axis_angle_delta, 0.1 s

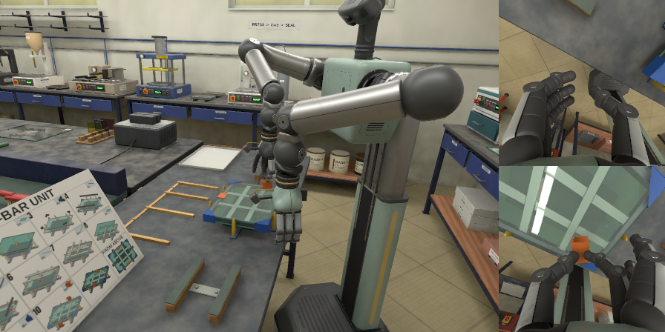R 373 -4 996, 1 -1 -100, 16 -99 1, 5, tips 0 -13 145, 23 78 145, 0 10 147, -23 78 145. L 406 374 989, -1 1 -100, -1 -100 -1, 20, tips 0 20 145, 23 -18 147, 0 -18 147, -23 -18 147. Base. Camera 625 1061 1456, -16 -92 -36, -99 16 3

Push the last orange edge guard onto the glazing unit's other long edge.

right position: -1.6 4.2 0.1; rotation: 0.00 0.00 1.00 21.7; gripper: 0.0; thumb: 0.0 2.7 -1.5; index: 0.0 0.0 0.0; middle: 0.0 -3.7 -2.5; ring: 0.0 0.0 0.0
left position: 0.0 0.0 0.0; rotation: 0.97 0.03 -0.23 0.1; thumb: 0.0 0.0 0.0; index: 0.0 0.0 0.0; middle: 0.0 0.0 0.0; ring: 0.0 0.0 0.0
